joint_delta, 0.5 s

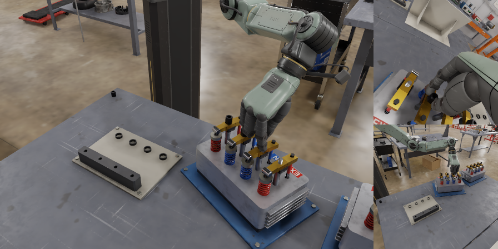R joints 10 50 51 -38 -91 72, 775 -241 197, -1 -3 -100, 7 -100 3, 0, tips 8 44 149, 32 64 150, 8 54 84, -13 51 74. Torso joints 758. Base. Camera 1205 -687 703, -69 39 -61, 50 87 -1

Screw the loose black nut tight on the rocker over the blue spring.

Rt514504498i493497497m500500499r500500500 B500500500
